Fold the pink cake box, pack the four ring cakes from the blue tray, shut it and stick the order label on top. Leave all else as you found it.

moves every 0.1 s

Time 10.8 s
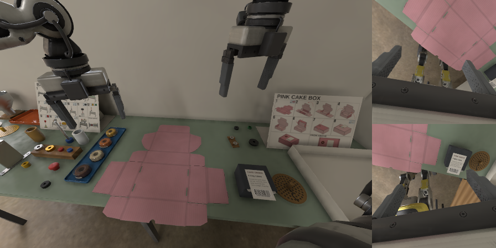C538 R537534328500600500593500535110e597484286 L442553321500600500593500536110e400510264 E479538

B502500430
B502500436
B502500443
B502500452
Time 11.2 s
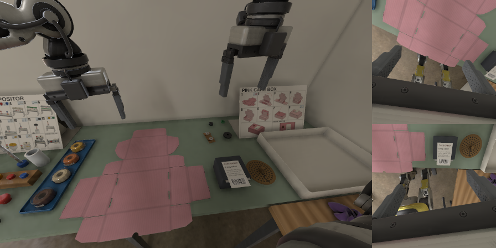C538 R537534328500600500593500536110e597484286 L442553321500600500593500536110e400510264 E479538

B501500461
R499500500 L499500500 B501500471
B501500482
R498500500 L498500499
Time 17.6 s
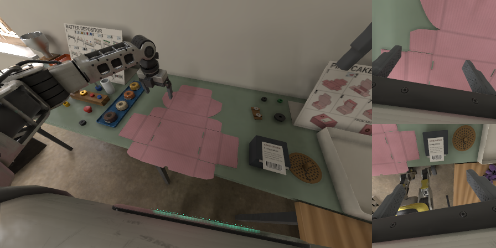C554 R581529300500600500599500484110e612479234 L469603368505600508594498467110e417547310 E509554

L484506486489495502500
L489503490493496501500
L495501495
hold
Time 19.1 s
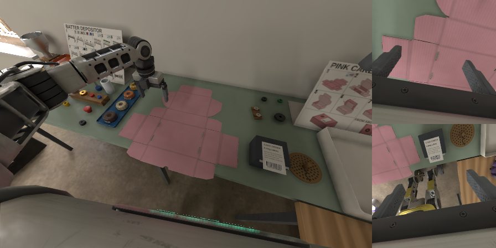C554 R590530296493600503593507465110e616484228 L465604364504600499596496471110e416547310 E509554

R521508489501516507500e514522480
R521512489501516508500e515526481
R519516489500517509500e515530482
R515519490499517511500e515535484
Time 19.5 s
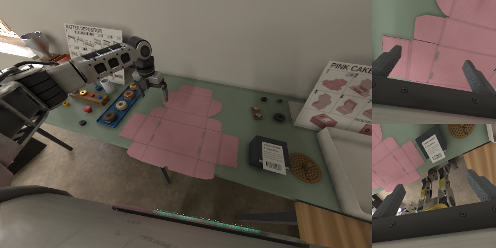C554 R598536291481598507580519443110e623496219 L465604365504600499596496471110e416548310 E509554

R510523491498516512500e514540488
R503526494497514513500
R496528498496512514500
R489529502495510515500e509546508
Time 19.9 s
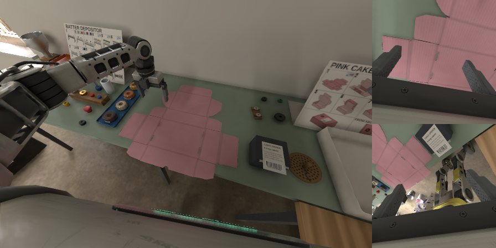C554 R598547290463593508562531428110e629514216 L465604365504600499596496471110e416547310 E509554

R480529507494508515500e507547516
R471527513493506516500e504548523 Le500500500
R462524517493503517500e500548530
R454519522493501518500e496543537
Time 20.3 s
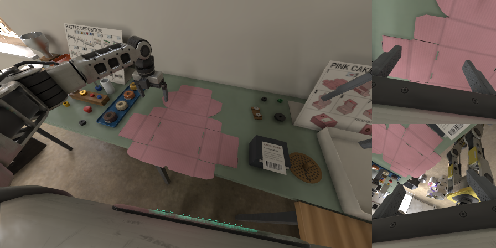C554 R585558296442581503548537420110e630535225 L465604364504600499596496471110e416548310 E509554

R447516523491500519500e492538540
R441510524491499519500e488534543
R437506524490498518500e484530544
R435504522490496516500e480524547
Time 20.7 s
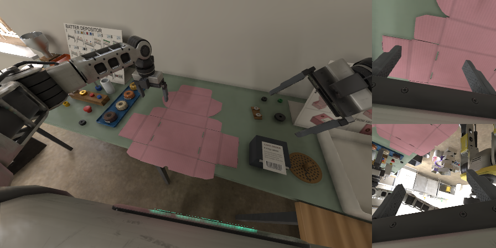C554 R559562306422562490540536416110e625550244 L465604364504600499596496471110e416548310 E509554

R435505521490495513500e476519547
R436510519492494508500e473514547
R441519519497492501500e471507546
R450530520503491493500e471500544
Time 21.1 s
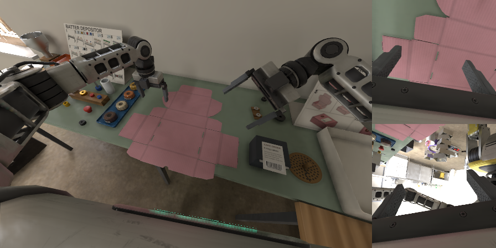C554 R533568314420555475547531418110e614556265 L465604364504600499596496471110e416548310 E509554

R462538521509490487500e472494539
R475544522514489483500e474491533
R488545524517488480500e477488528
R499544525518487479500e479486524
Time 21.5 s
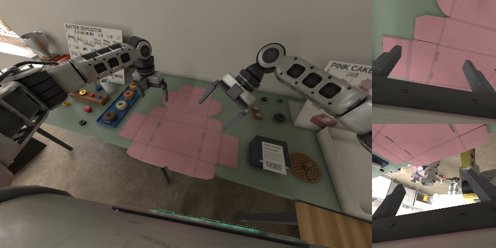C554 R523587324442578477569531434110e602552280 L465604364504600499596496471110e416547310 E509554

R506539526517487478500e480485521
R511532526516487479500e482485518
R514525525515487480500e484486515
R516519524514488482500e487486512
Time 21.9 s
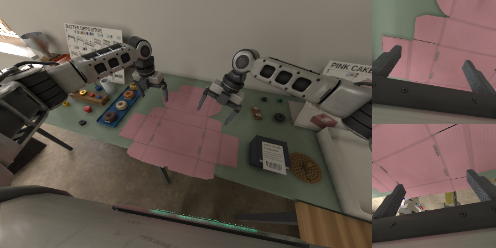C554 R528600334473595488588519456110e594546289 L465604364504600499596496471110e416548310 E509554

R515514522512490484500
R513509519510492486500
R511506515507493488500
R509503512505494491500
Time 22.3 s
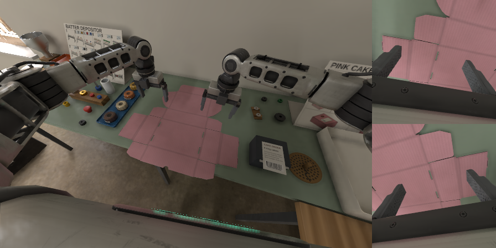C554 R533603342493600498595506469110e589542292 L465604364504600499596496471110e416547310 E509554

R506502508504496495500e497493503
hold
R501500501501500499500
hold
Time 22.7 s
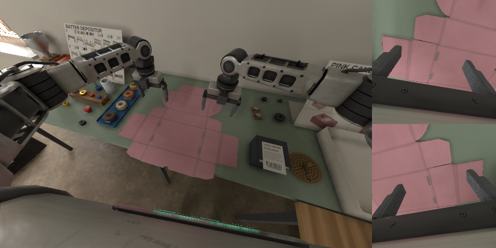C554 R534604344496600501596504471110e588541293 L465604364504600499596496471110e416548310 E509554

hold
hold
R500519499 L500519500
R500538499 L500539500e506513499
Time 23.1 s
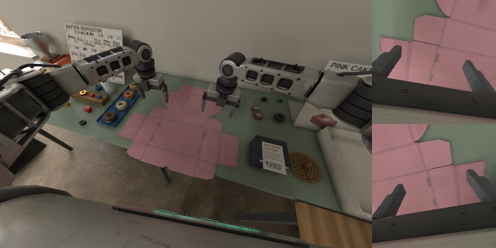C554 R534609343497600501596504471110e588542293 L465609365504600499596496471110e417549310 E509554

R499548500499500500500 L500548500e508516498
R499543501 L500543501500500500500
R500527499 L500527499
L500509500
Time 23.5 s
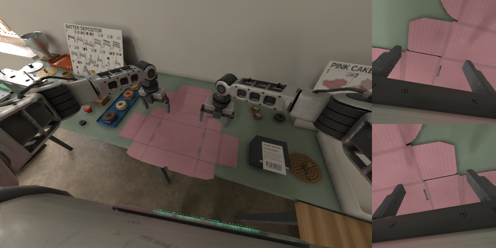C554 R534624343497600501596504471110e584550292 L464624364504600498596496471110e420555309 E509554

hold
R500500500
hold
L500500500
R499508500 L500508500
R499523501 L499522500
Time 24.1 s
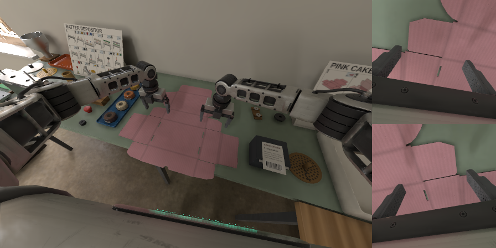C554 R534625344496600501596504471110e584551292 L464625365504600499596496471110e420556309 E509554

R499529502 L499529500
R499524501 L499525500
R499515500501500501500 L500515500
hold
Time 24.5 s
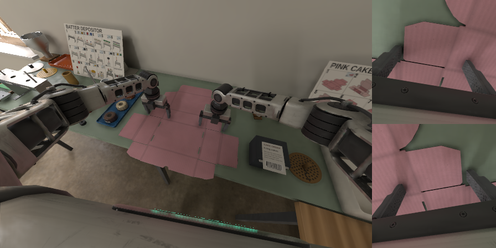C553 R534634344497600501596503471110e580556292 L464634365503600499596497471110e424560309 E509554

hold
hold
hold
R500506500500500502477 L499505500499500499477
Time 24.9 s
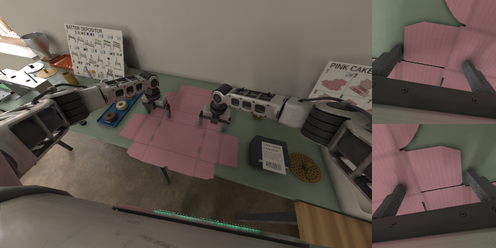C553 R534634344498600501596503471110e580556292 L464634365502600499596497471110e424560309 E509554

hold
hold
hold
L504505498
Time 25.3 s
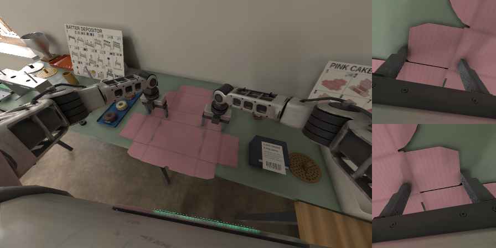C553 R535634344497600501596503471090e581556292 L463634366503600499596497472090e424560309 E509554

hold
R495506500500500501500
R494506500500500500507 L505505497500501501500
R493504501498500495500 L506503497501501505500
R493501501496500489500 L507500497502501511500
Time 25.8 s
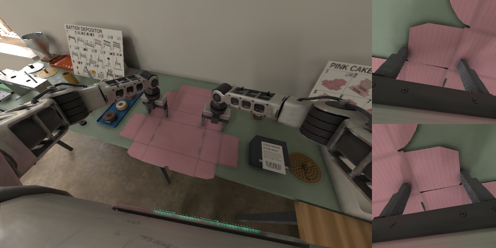C553 R535633345502600499596498471090e579556293 L463633366497600501596503472089e424559309 E509554

R492499501495500484500 L507498497504501515496
R492498501495500483500 L508497497504501516500
R491498501495499483505 L509497496504501516500
R490498502495499483500 L509497496504501516500
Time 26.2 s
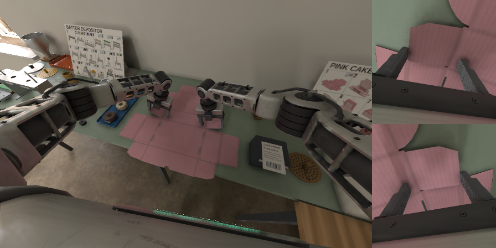C553 R534630345528596491591471472088e564553297 L464630366472595509592530473088e430557312 E509554

R491497502496499487500 L509497496503500512497e518496506
R492496501 L507495497500500505500
R495497500501500502517 L505496498498501499517
R498499499502500506500 L501498499498501495500
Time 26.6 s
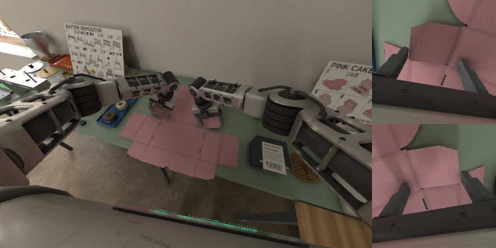C554 R533628344535593489589463473102e556552297 L465628364465593510589536473102e434555313 E509554

R501500499502500506500e519495501 L498500500498500494500
hold
L499500501500500499500
L500500500
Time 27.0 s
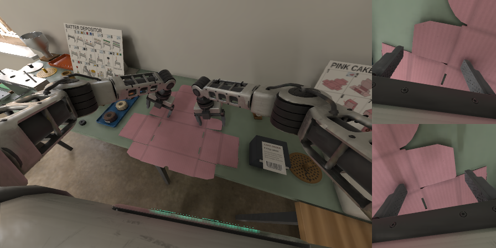C554 R533628344531595491590467472104e560551298 L464627365469595509591532473104e431555312 E509554

hold
R500500500
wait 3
R503504499502499507500 L498504500498500493500
R505508499504499514500 L496508501495500486500
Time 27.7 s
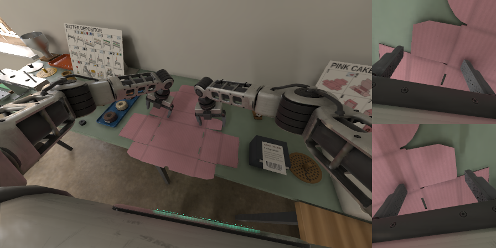C554 R534629344525597493593474473104e563551297 L464629365475597507593526472104e430556312 E509554

R504510499505500517500 L497510501495500483500
R500510500505500517500 L500509500495500483500
R500508500505500517500 L501508499495500483500
R499506500505500517500 L501506500495500484500
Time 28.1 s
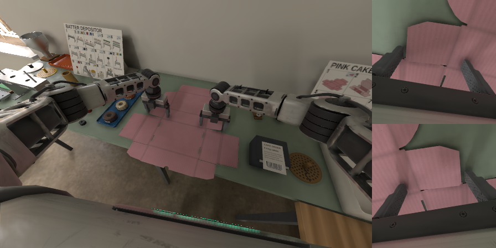C554 R534632344500600500596500472104e578554293 L464632365500600499596500471104e424558309 E509554

R496502501504501514500 L504502499497500487500
R492497502502500510500 L508497498498500491500
R491491503501500506500 L509492498498500494500
R493486503501500503495 L507487498499500496496
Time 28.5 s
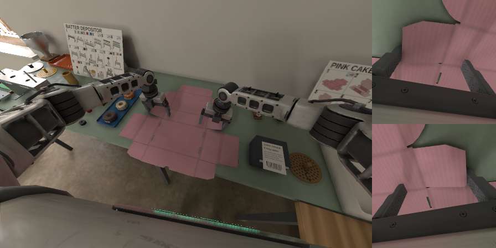C554 R532630344487599503595513471105e584556290 L466630364512599496595487472105e421559308 E509554

R490480503e500489505 L511480497
R485476504501500501484e497486507 L514476496500500499484
R480476505 L520477494
R479480505500500501481 L521480494499500499482e503491505
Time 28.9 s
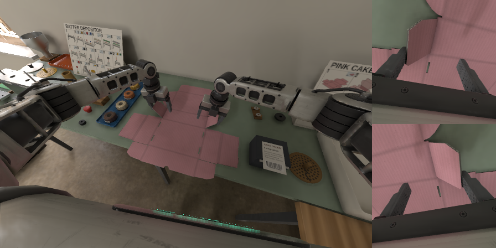C554 R527620346487599504595514471074e583551292 L472620362513599496595486472074e420556308 E509554

R478484506501500503500 L523484494498500497500
R476490507501500506482 L523490493498500494482
R477498507502500509500 L523498493497500491500
R479506506503500510484 L520506494497500490483
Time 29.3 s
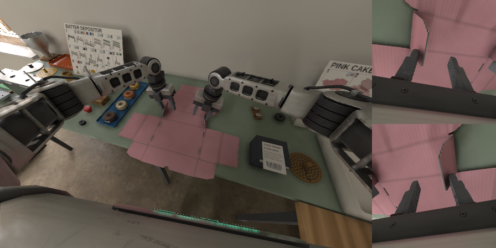C554 R517618349477597506593524472039e579551294 L481617360523597493593476473039e422555309 E509554

R482513505504500511500 L518513495497500489500
R486517504504500511492 L515518495497501489492
R490521503503500510500 L511521496497500490500
R492522503502500508500 L508522497498500492500
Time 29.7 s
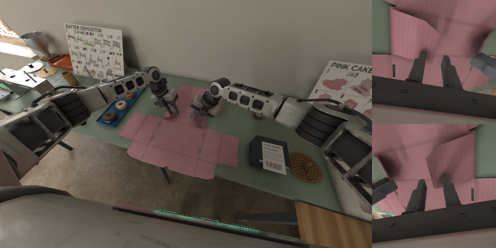C554 R511625351463592511588539473028e578558292 L487625358537592489588461474028e424561307 E509554

R494519502 L505519499
R496514501 L503514499
R499509500 L501509500500500500500
R501503499 L500503500
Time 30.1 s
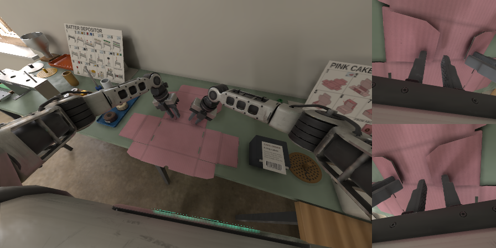C553 R510629352461591512587541474028e576561291 L488629358539591488587459473027e426564307 E509554

R505487497499500498500e509489503 L495486501500500503500
R511467494498500495517 L488466502501500506517
R516454491498500491500 L481454500503500508500
R520457485497500489517 L475457497503500511533e477474502
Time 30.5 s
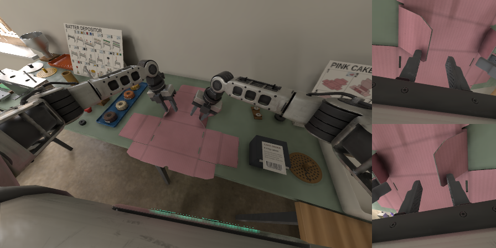C554 R515615348469595510591532473058e581554292 L482615358530595491591468473059e421558308 E509554

R527470478496500489500 L465471497503500511500
R535484472496500489515 L457484496503500510514
R540495469497500490500 L451496495502500509500
R541501469497500492515e533490483 L449502495502500508515
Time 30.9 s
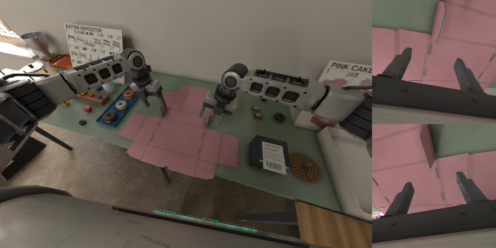C554 R530610336484598506594517472089e593547289 L463609356516599495594483472090e409551305 E509554

R542505468497500493500 L448505496502500507500
R541506468497500493512 L449506495502500507512
R536511467497499493500 L453511492501500507500
R529518466498500494504 L458518488501500506504
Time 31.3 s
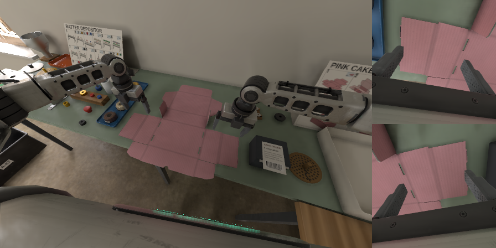C554 R546613322493600502596507472107e605545280 L442613353506600498596493471108e398550297 E509554

R515528469499500496500 L471528482501500504500
R502534474499500498500 L484534479e488504485
R497524485 L495524485
R498509494 L498509495
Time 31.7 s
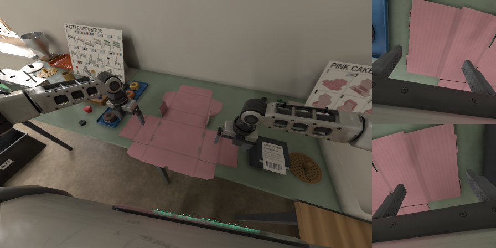C554 R547624313496600501596504471107e608550275 L436624346504600499596496471108e393551291 E509554

hold
hold
R500514501 L500514500
R499528501 L500528500
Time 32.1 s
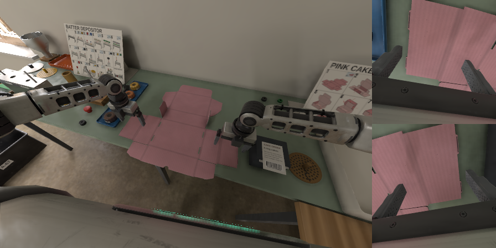C554 R547628313496600501596504471107e608551276 L436628346504600499596496471108e393552291 E509554

R499529500 L500529500
R500520500 L500520500
R500510500 L500510500
R500508500500500500479 L500507499500500500480
